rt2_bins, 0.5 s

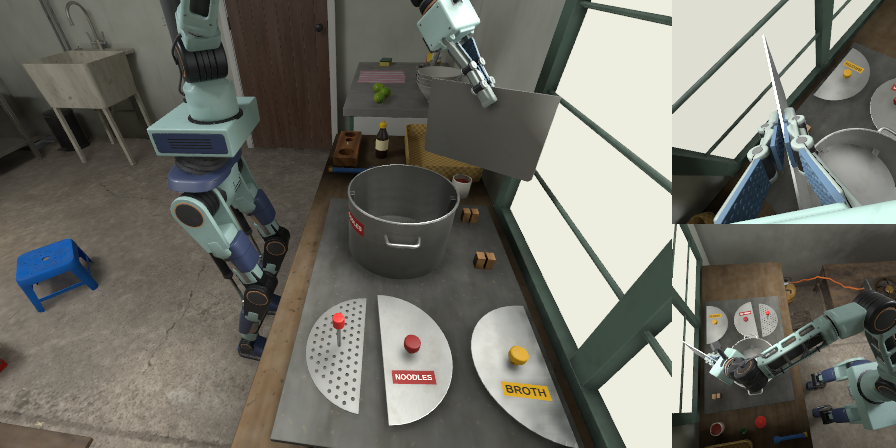R 682 -214 393, 53 -44 -72, -65 -76 -2, 2. Base. Camera 452 -864 587, -8 78 -63, 100 8 -3

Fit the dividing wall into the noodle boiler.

0 68 123 108 128 131 201 255 128 128 128
